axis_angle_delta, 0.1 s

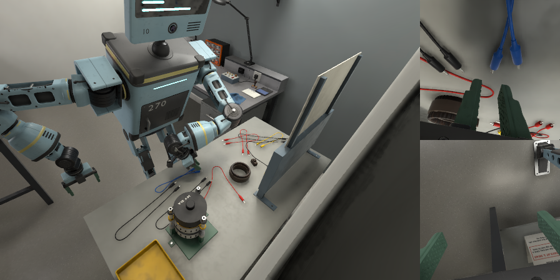R 30 -447 716, -1 2 -100, 0 100 2, 110. L 340 11 805, 27 50 -83, -88 47 0, 22. Base. Camera 809 -444 1563, -50 56 -66, 69 72 9

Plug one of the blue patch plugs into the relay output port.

right position: 0.0 0.0 0.0
left position: -0.4 -0.4 -1.3; rotation: -0.18 0.29 0.94 1.2
base: 0.0 0.0 0.0
